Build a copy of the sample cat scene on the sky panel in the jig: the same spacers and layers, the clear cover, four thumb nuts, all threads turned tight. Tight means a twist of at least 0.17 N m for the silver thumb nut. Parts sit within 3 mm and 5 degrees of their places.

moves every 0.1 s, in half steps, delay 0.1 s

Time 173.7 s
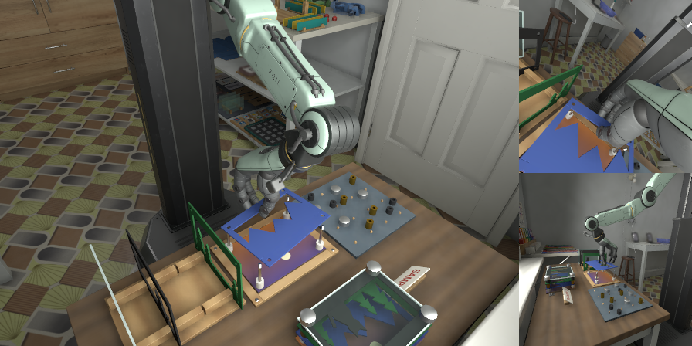C538 R499620376498600502429497570016t519538648i531574650m508574650r487551567e489526424

R489500482500450500500
R489500477499442502500
R490500473497436501500
R493500470498434499500
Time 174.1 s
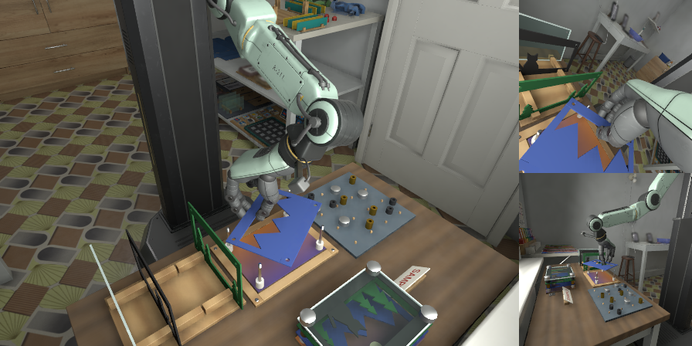C538 R497620372497600502408496540016t519538648i531574650m508574650r487551567e488530431

R495500471498434499500
R499500470497434501500
R503500472497434501500
R509500471498434499500
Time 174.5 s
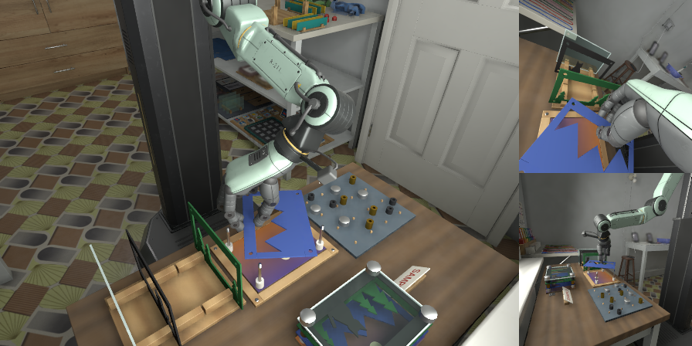C538 R496620365496600500401496490016t519538648i531573650m508574650r487551567e484537441

R511500472498434499500
R515500473498434499500
R518500477498434499500
R522500478498432499500
